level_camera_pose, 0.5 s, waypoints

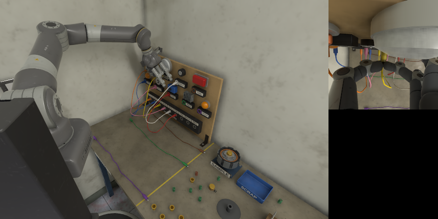R -45 476 1031, 27 94 20, 67 -3 -74, 0, tips 0 -13 158, 30 95 176, 0 10 161, -30 95 176. Base. Camera 798, 0 58 82, 100 0 0
R489619508527594520567497426000t500500500i500500500m500500500r500500500 B500500500

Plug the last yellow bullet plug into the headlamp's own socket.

R492619510528594521566497425000t500506496i500501500m500488493
